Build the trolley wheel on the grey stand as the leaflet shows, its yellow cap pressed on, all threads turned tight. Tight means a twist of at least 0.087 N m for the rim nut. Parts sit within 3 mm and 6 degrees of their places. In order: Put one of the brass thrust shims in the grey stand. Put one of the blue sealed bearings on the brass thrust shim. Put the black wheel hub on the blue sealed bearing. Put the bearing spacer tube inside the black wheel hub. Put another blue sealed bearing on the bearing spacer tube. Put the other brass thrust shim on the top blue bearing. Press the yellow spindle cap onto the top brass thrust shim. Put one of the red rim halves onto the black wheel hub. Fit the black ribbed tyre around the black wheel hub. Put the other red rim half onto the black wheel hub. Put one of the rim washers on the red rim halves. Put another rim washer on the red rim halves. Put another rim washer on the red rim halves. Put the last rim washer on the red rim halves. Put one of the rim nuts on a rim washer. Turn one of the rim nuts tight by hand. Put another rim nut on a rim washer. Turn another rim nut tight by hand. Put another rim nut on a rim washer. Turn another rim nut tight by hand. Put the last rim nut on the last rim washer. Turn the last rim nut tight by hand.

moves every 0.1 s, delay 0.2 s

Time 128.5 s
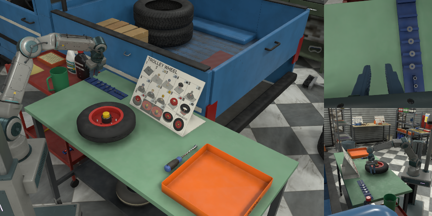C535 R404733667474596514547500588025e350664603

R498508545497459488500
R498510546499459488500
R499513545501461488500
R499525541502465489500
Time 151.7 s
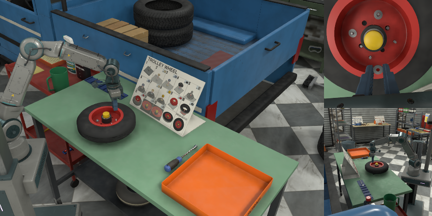C535 R445741584499600500468500595016e362653579

R501507499
R500502500
hold
hold
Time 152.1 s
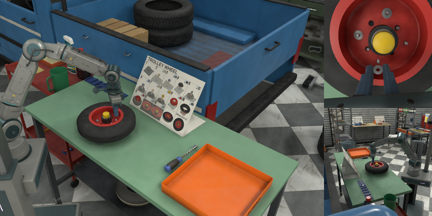C535 R445744583499600499468501595016e363654580

hold
R500507500
R499514500
R499517501
R499514501
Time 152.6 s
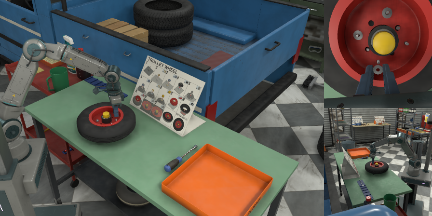C535 R445747583499600499468501595016e364654581

R500510500
R500508500
R500507500
R500507500
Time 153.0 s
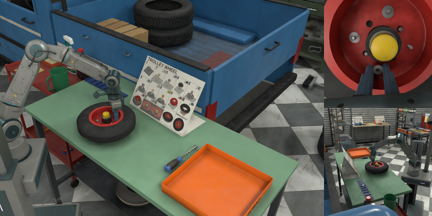C535 R445752583499600499468500595016e365656582

hold
hold
hold
R500501500500501500510
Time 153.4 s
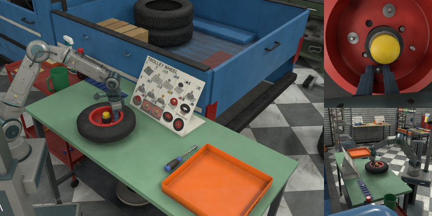C535 R445753583499600499468500595016e366656582

R500501500500501500509
hold
hold
hold
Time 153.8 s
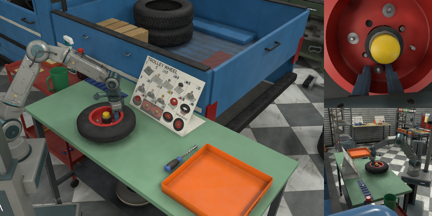C535 R445753583499600499469500595025e366656582

hold
R500493500
R499484501
R499476503500499500500
R498475508500497500500
R496478525500493500500
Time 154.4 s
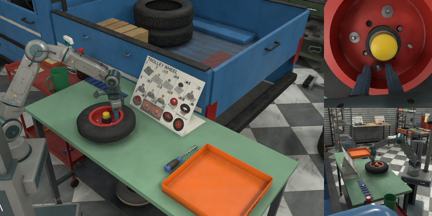C535 R445748583499600499469500595025e364655581

R492483543500488500500e488499510
R488488559500484500500e488503516
R487493566500482500500e491506519
R487497568500481500500e494510520
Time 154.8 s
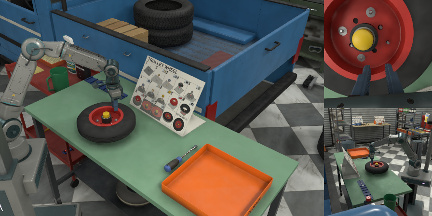C535 R442740598499600499455501589025e360654584

R487499569500481500500e497513522
R486499569501481500500e498515523
R486499569501481500500
R486499568500481500500
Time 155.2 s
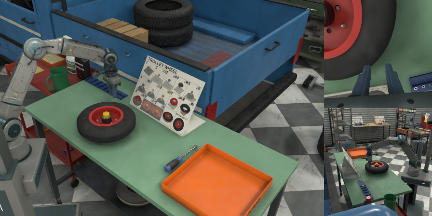C535 R436739626500600499433501574025e358659593

R487501568500480500500
R487504568501481500500
R487510567501481500500
R488520562501483500500
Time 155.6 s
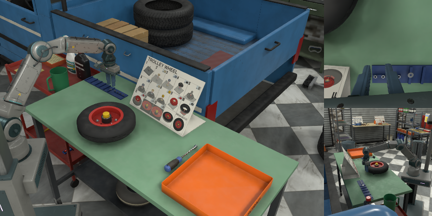C535 R430740657500600499414500550025e360669603

R490530553500485500500
R493536537501490500500
R496536521501494500500
R498527509
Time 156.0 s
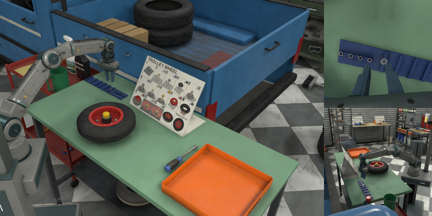C535 R426750676500600498406500534025e364685613

R500517503
R500508501
hold
hold
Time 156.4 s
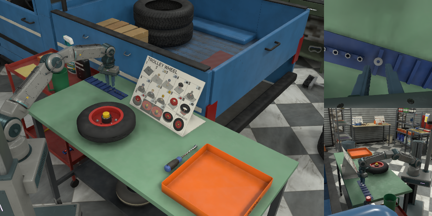C535 R425759678500600499405500532025e365688615

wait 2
R500504498
R499508497
R498511498
R498512499
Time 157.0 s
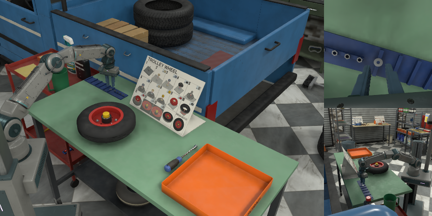C535 R425760678500600499405500532025e365688615

R499511499
R500508499
hold
hold
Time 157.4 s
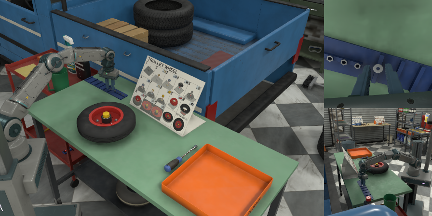C535 R425764677500600499405500532025e364688616

R500500500500500499487
hold
hold
hold
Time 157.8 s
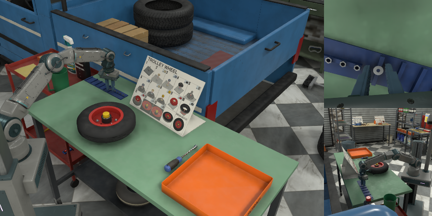C535 R425765677501600499405501532016e364688616

hold
hold
R501492499500499500500
R501482496500498500500
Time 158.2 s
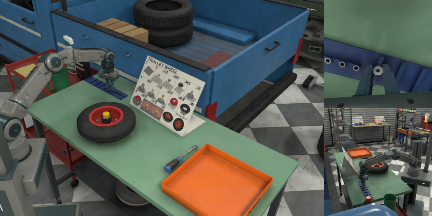C535 R425765677501600499406501533016e364688616

R502466483500495500500
R502459468500492500500e490465482
R504464452500489500500
R504470441499487500500
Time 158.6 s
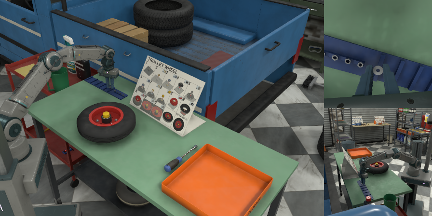C535 R425756673501600500404501529017e362680611

R505476433499486500500
R505480432499485501500
R505483432500485501500
R506484431500485500500
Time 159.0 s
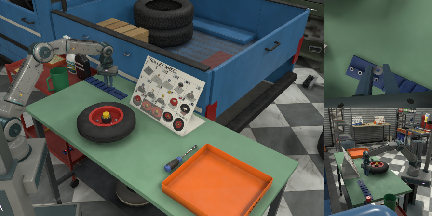C535 R427744649501600500401501511017e358662596

R505485430499485500500
R505487431499485500500
R506492433499485500500
R506499436499486500500
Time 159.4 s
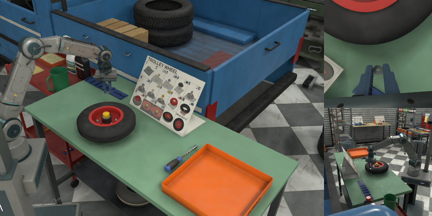C535 R430738621500600500401500489017e356650579

R504509448499489500500
R503517463500492500500
R502518480500495500500
R501515491
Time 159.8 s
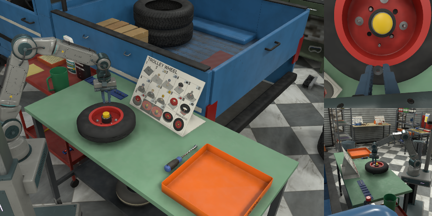C535 R432739597500600500404500472017e356646570

R500508498
hold
hold
hold
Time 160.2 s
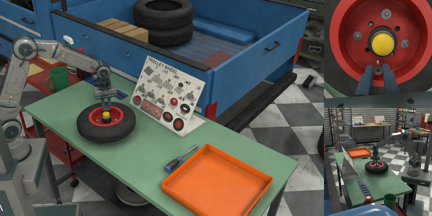C535 R432744594500600500405500469017e357647570

hold
R500506500
R500513500
R500516500
R500514501e504505508
R499511501
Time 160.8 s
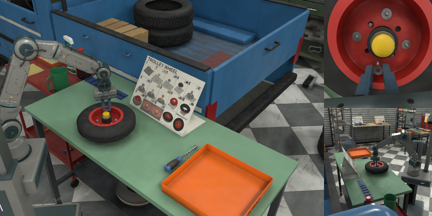C535 R432748594500600500405499469017e358647571

R499509501
R500507500
R500506500
R500504500
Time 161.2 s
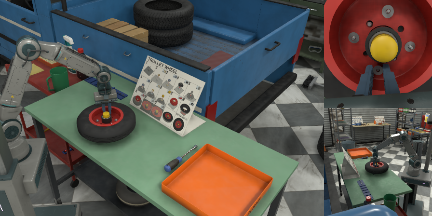C535 R432752594500600500405500469017e359649573

hold
hold
R500500500500500500510
R500500500500500500508
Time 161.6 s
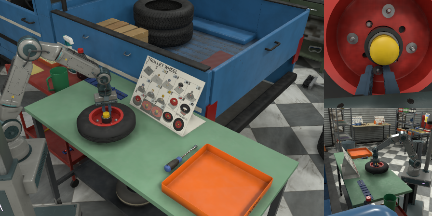C535 R432753594500600500405500469017e360649573

hold
hold
hold
hold
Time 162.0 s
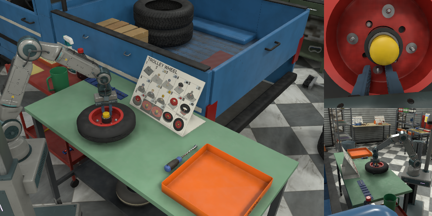C535 R432753594500600500405499469025e360649573

R500492500
R500482501
R500470504500498500500
R500465511500495500493
R501469530500488500500
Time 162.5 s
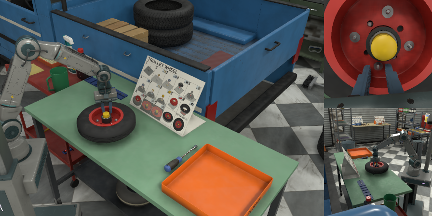C535 R432747594500600500405499468025e357647571

R500479549499481500500
R500492565499475500500
R500501571500472500500
R501508573501472500500
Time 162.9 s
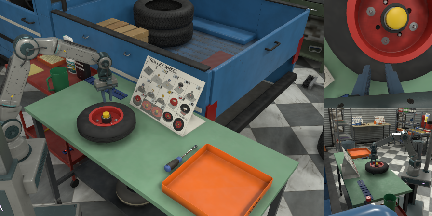C535 R432737612500600499416499446018e358649576

R501510573501472500500
R501512573500472500500
R501513572500472500500
R501519569501473500500
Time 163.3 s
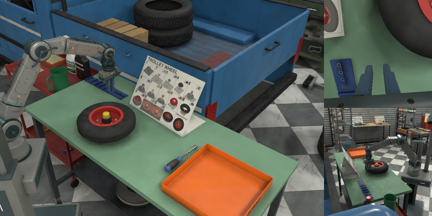C535 R432741645500600498447498415018e365660590

R501524564501475500500
R501529550501480500500
R500531535501486500500
R500526518501493499500
